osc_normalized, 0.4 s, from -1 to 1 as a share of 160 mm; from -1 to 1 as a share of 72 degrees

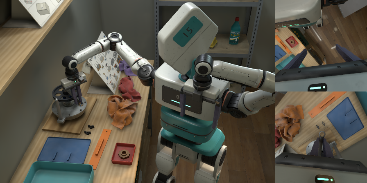R 225 -597 209, -3 -1 -100, 93 -37 -2, 16. L 270 139 448, 0 0 -100, 0 100 0, 128. Base. Camera 1190 489 1330, -65 -46 -61, -55 84 -4

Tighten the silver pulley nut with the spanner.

[-0.016, 0.009, 0.002, 0.002, -0.002, 0.014, 1.00, 0.000, 0.000, 0.000, 0.000, 0.000, 0.000, -1.00, 0.000, 0.000, 0.000]
